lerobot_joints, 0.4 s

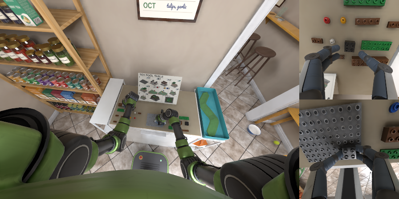R joints -17 -2 88 39 -77 100, 429 -44 38, 1 0 -100, 1 -100 0, 25, tips 0 -21 144, 12 22 146, -12 22 146. L joints -3 10 79 -40 -89 -89, 529 266 69, 1 0 -100, 6 100 0, 45, tips 0 32 146, 12 -30 146, -12 -30 146. Torso joints 805. Base. Camera 98 9 947, 54 7 -84, 13 -99 0
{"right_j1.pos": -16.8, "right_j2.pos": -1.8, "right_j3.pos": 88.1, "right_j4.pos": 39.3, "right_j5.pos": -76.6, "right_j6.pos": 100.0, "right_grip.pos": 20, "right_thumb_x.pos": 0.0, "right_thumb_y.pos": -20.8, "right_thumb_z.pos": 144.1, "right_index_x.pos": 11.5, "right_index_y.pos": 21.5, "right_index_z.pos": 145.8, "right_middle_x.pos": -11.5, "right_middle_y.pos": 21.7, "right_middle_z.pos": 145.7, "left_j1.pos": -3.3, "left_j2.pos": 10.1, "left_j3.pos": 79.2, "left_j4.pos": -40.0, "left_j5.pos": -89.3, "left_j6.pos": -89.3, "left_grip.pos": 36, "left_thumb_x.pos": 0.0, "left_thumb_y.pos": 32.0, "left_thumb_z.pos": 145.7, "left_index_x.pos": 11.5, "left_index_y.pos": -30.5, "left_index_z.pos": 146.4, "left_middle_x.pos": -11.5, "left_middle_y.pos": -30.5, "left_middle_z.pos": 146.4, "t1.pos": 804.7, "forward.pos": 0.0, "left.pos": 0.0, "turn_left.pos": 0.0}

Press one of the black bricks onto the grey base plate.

{"right_j1.pos": -16.7, "right_j2.pos": -1.8, "right_j3.pos": 88.3, "right_j4.pos": 39.3, "right_j5.pos": -77.1, "right_j6.pos": 100.1, "right_grip.pos": 9, "right_thumb_x.pos": 0.0, "right_thumb_y.pos": -21.7, "right_thumb_z.pos": 144.1, "right_index_x.pos": 11.5, "right_index_y.pos": 20.6, "right_index_z.pos": 145.8, "right_middle_x.pos": -11.5, "right_middle_y.pos": 20.7, "right_middle_z.pos": 145.8, "left_j1.pos": -3.1, "left_j2.pos": 10.1, "left_j3.pos": 77.6, "left_j4.pos": -40.0, "left_j5.pos": -88.3, "left_j6.pos": -88.0, "left_grip.pos": 36, "left_thumb_x.pos": 0.0, "left_thumb_y.pos": 32.6, "left_thumb_z.pos": 145.3, "left_index_x.pos": 11.5, "left_index_y.pos": -30.8, "left_index_z.pos": 146.5, "left_middle_x.pos": -11.5, "left_middle_y.pos": -30.8, "left_middle_z.pos": 146.5, "t1.pos": 803.5, "forward.pos": 0.0, "left.pos": 0.0, "turn_left.pos": 0.0}
